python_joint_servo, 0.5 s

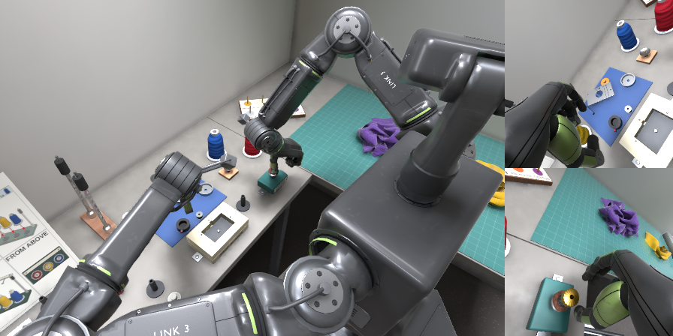R joints 124 1 -142 106 118 -77 173, 388 -140 88, -1 -2 -100, -14 -99 2, 40, tips 15 19 125, 24 74 126, 6 75 125, -10 40 66, -21 39 60. L joints 104 65 -95 132 -110 69 -126, 418 196 190, 0 1 -100, -95 30 0, 25, tips 17 -20 106, 17 -75 107, 6 -44 74, -10 -40 66, -21 -39 60. Torso joints 362. Base. Camera -17 401 782, 49 -49 -73, -69 -72 2
right.servo_j([2.158, 0.011, -2.476, 1.850, 2.064, -1.337, 3.020])
right.gripper.move(0.040)
right.move_thumb(0.015, 0.019, 0.125)
right.move_index(0.024, 0.074, 0.126)
right.move_middle(0.006, 0.075, 0.125)
right.move_ring(-0.010, 0.040, 0.066)
right.move_little(-0.021, 0.039, 0.060)
left.servo_j([1.808, 1.142, -1.654, 2.307, -1.928, 1.202, -2.194])
left.gripper.move(0.025)
left.move_thumb(0.017, -0.020, 0.106)
left.move_index(0.017, -0.075, 0.107)
left.move_middle(0.006, -0.044, 0.074)
left.move_ring(-0.010, -0.040, 0.066)
left.move_little(-0.021, -0.039, 0.060)
torso.move(0.362)
base.move(0.000, 0.000, 0.000)

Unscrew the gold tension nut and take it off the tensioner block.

right.servo_j([2.123, -0.014, -2.462, 1.732, 2.077, -1.386, 2.958])
right.gripper.move(0.012)
right.move_thumb(0.015, 0.029, 0.125)
right.move_index(0.024, 0.059, 0.126)
right.move_middle(0.006, 0.059, 0.125)
left.gripper.move(0.024)
left.move_thumb(0.016, -0.019, 0.106)
left.move_ring(-0.010, -0.041, 0.066)
left.move_little(-0.021, -0.039, 0.059)
